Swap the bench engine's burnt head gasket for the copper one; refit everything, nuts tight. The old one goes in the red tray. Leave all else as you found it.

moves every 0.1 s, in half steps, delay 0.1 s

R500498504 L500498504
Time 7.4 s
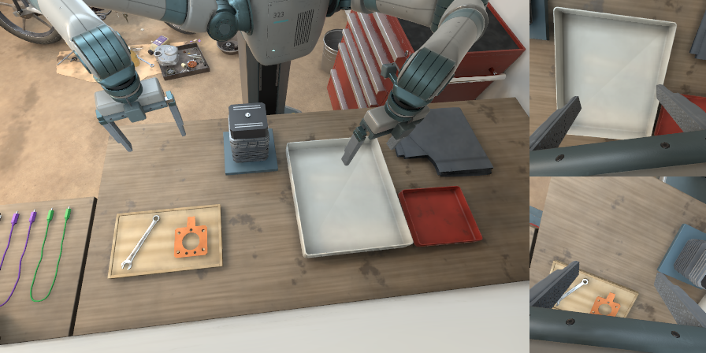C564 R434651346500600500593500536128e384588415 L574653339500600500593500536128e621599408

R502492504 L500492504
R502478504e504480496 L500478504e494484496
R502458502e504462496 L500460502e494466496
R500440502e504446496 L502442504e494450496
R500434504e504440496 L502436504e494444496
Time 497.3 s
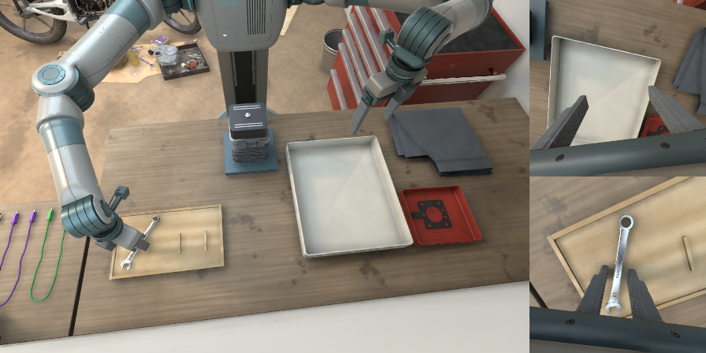C564 R413703289500600500591500458033e382627369 L577650361500600500589500545102e633601422

R496424528
R494394549500500500540
R491372565500500500540
R490362577500500500540
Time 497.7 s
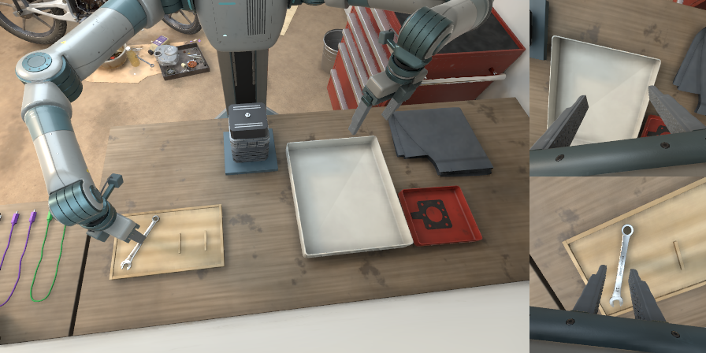C564 R413691294500600500591500458054e377621371 L577650361500600500589500545102e633601422

R490360581500500500533
R491374573
R494398559
R495432540
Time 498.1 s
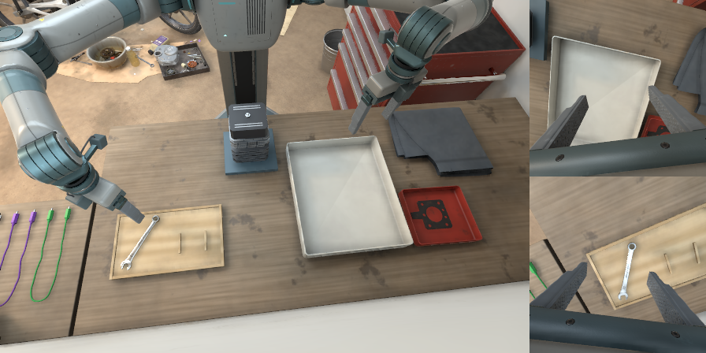C564 R411670306500600499591499458102e367610378 L577649361500600500589500545102e633601422

R498462522
hold
hold
hold
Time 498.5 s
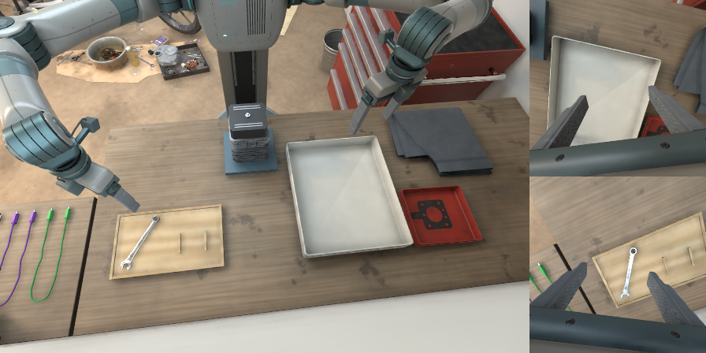C564 R411663309500600499591500458102e364607380 L577650361500600500589500545102e633601422

hold
hold
hold
R502498502
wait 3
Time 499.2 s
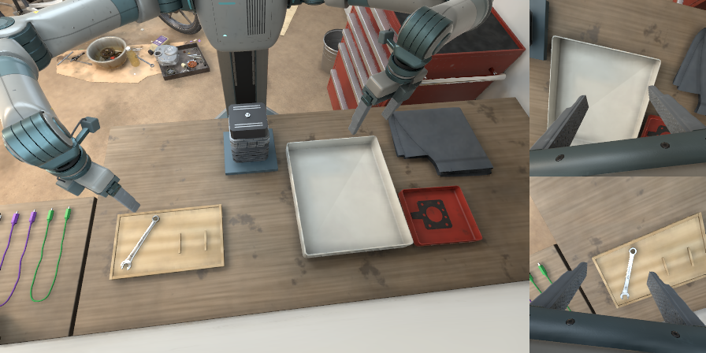C564 R411663309500600500591500458102e364607380 L577650361500600500589500545102e633601422

hold
hold
hold
hold
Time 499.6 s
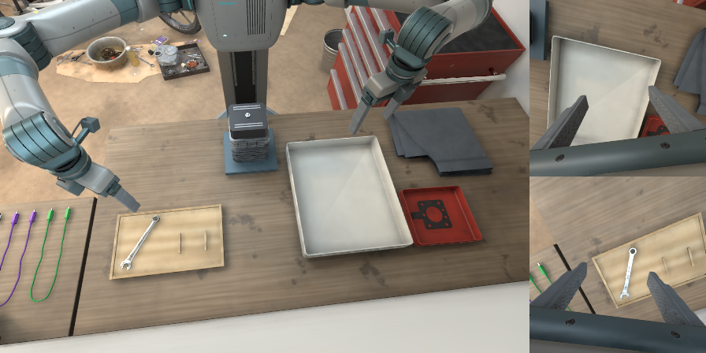C564 R411663309500600500591500458102e364607380 L577650361500600500589500545102e633601422

hold
hold
hold
hold
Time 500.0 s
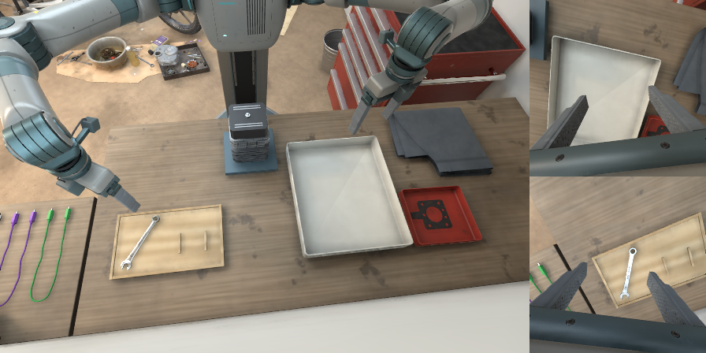C564 R411663309500600500591500458102e364607380 L577650361500600500589500545102e633601422

done
